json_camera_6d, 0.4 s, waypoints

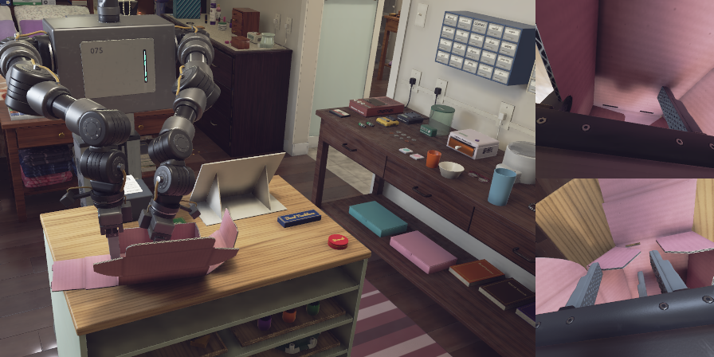R -342 163 1214, 0 92 39, -30 -37 88, 65. L -296 188 1321, -38 88 28, 32 40 -86, 96. Base. Camera 771, 7 -90 -43
{"right": {"position": [-0.342, 0.163, 1.214], "rotation": [-0.955, 0.116, -0.272, -0.295, -0.370, 0.881], "gripper": 0.065}, "left": {"position": [-0.296, 0.188, 1.321], "rotation": [0.869, 0.236, 0.436, 0.320, 0.405, -0.857], "gripper": 0.096}, "base": [0.000, 0.000, 0.000]}

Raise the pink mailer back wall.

{"right": {"position": [-0.351, 0.157, 1.243], "rotation": [-0.958, 0.108, -0.266, -0.285, -0.466, 0.838], "gripper": 0.064}, "left": {"position": [-0.297, 0.202, 1.330], "rotation": [0.866, 0.229, 0.444, 0.320, 0.429, -0.845], "gripper": 0.096}, "base": [0.000, 0.000, 0.000]}
